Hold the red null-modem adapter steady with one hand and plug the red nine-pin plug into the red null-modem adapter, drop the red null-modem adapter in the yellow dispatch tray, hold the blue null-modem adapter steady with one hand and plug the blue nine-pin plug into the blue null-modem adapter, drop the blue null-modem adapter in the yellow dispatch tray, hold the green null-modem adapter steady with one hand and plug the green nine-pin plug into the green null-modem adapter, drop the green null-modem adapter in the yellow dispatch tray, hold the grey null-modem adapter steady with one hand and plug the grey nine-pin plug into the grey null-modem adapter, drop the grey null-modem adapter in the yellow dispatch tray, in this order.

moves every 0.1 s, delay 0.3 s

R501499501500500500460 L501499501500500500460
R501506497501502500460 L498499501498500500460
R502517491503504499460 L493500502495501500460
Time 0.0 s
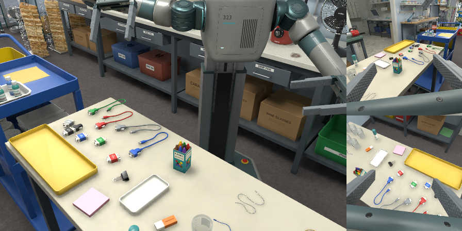C533 R445578489488573433407515533128e409559600 L592604436402516510508490599128e680637499

R503532482505507498460 L484501502490503500460
R504547474507510496460 L474502502484504500460
R505557467508513496487 L466502503480505500475
R505562464509515496500 L461503503477506500500
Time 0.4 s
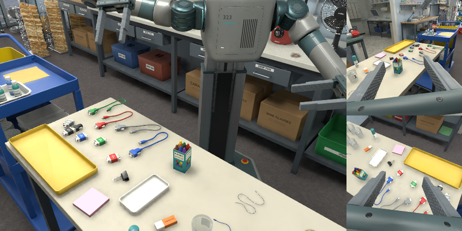C533 R445580487487574434408515535069e409559598 L590604436402517510509493599072e679637499

R505564464509516496500 L459502504476507501500
R506564464509516496500 L458503504475507501500
R506564464509516497500 L458503504475507501500
R506564464509516497500 L458502504475507501500
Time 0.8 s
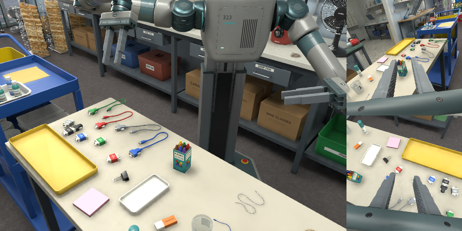C533 R446597477483581443414515548041e405562582 L580605437403519512514513598032e674638496

R506564464509516498500 L459503504475507501500
R506564464509516499500e515553433 L459502503475507501500
R506564464508517499500 L459503504475508501500
R506563464508517500500 L458503504475508501500
